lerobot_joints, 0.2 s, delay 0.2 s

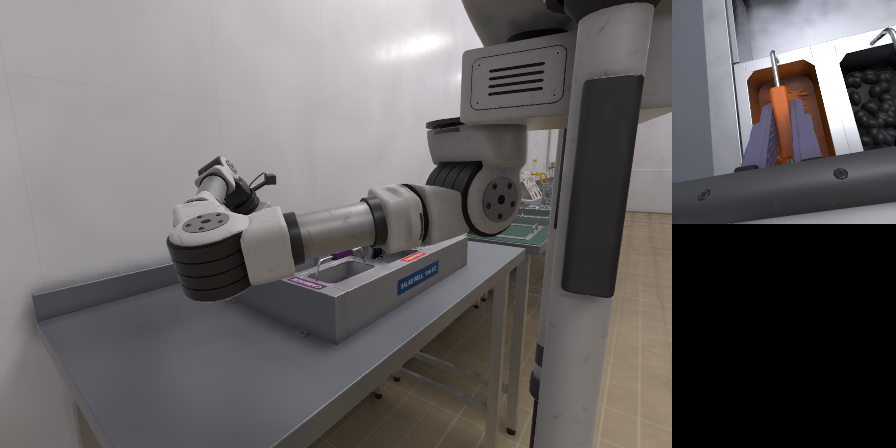R joints -53 80 77 103 63 78 52, 715 -119 128, -13 -66 -74, -98 18 1, 14. Torso joints 631. Base. Camera 151 528 312, 51 -84 -17, -86 -52 -2
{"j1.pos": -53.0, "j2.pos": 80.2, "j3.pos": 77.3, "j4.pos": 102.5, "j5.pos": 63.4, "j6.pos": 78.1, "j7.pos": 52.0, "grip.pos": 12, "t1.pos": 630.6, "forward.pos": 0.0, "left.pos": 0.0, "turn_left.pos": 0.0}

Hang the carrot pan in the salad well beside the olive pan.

{"j1.pos": -52.9, "j2.pos": 80.0, "j3.pos": 77.5, "j4.pos": 101.4, "j5.pos": 63.4, "j6.pos": 78.4, "j7.pos": 53.1, "grip.pos": 0, "t1.pos": 630.7, "forward.pos": 0.0, "left.pos": 0.0, "turn_left.pos": 0.0}
